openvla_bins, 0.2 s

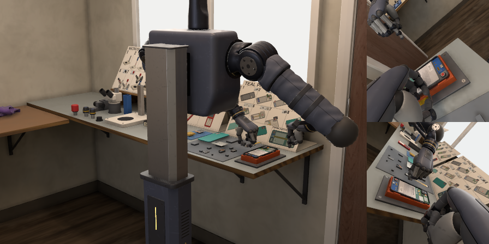R 429 93 1839, -12 84 52, -39 -53 76, 0, tips 21 44 80, 18 48 125, 6 43 74, -10 40 66, -22 39 60. L 275 111 2001, 3 97 24, -70 -15 69, 1, tips 18 -35 106, 19 -57 108, 6 -44 66, -10 -42 59, -22 -41 53. Base. Camera 1479, -1 -97 -25

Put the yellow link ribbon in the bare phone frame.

128 128 128 128 128 128 0 128 128 128 128 128 128 128 128 128 128 128 128 128 128 128 135 138 94 128 128 128 0 128 128 128 128 128 128 128 128 128 128 128 128 128 128 128 128 128 128
